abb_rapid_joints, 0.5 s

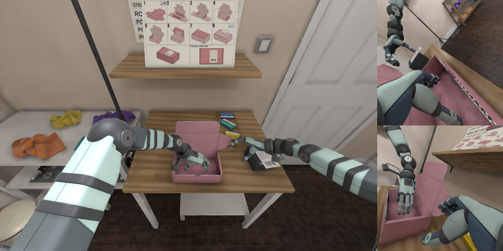R joints 91 62 67 83 7 -40 -74, 550 -229 919, -8 61 -79, 75 55 36, 66, tips 13 0 104, 18 79 105, 4 78 105, -10 79 102. L joints 109 -6 15 75 -26 -24 -66, 516 -39 833, 0 0 -100, -2 100 0, 81, tips 13 11 103, 18 -87 105, 3 -90 105, -11 -90 102. Torso joints 715. Base. Head 0 42. Camera 139 -3 1455, 74 0 -67, 0 -100 0
T_ROB_R: MoveAbsJ [90.7,61.8,66.6,82.7,6.8,-39.9,-74.1], vmax, fine, tool0;
T_ROB_R: g_MoveTo 65.9;
T_ROB_R: Set_thumb [12.7,0.1,104.5];
T_ROB_R: Set_index [17.8,78.8,105.2];
T_ROB_R: Set_middle [3.7,78.5,105.5];
T_ROB_R: Set_ring [-10.2,79.0,101.9];
T_ROB_L: MoveAbsJ [109.4,-6.3,15.5,75.1,-26.0,-24.1,-65.5], vmax, fine, tool0;
T_ROB_L: g_MoveTo 80.6;
T_ROB_L: Set_thumb [12.6,10.6,103.2];
T_ROB_L: Set_index [17.8,-87.4,104.8];
T_ROB_L: Set_middle [3.5,-89.5,105.1];
T_ROB_L: Set_ring [-10.9,-90.4,102.1];
Set_torso [715.0];
Set_base [0.0,0.0,0.0];
Set_head [0.1,41.9];

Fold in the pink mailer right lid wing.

T_ROB_R: MoveAbsJ [75.7,70.5,79.0,88.7,-3.9,-27.1,-50.4], vmax, fine, tool0;
T_ROB_R: Set_thumb [12.8,0.2,104.5];
T_ROB_R: Set_index [17.8,79.4,105.4];
T_ROB_R: Set_middle [3.6,78.4,105.5];
T_ROB_R: Set_ring [-10.1,79.1,101.9];
T_ROB_L: MoveAbsJ [101.0,-7.2,14.2,68.5,-25.9,-23.1,-67.4], vmax, fine, tool0;
T_ROB_L: Set_thumb [12.6,11.0,103.4];
T_ROB_L: Set_index [17.8,-88.8,104.4];
T_ROB_L: Set_middle [3.5,-89.3,104.9];
T_ROB_L: Set_ring [-10.9,-90.3,102.1];
Set_torso [716.6];
Set_base [0.0,0.1,0.0];
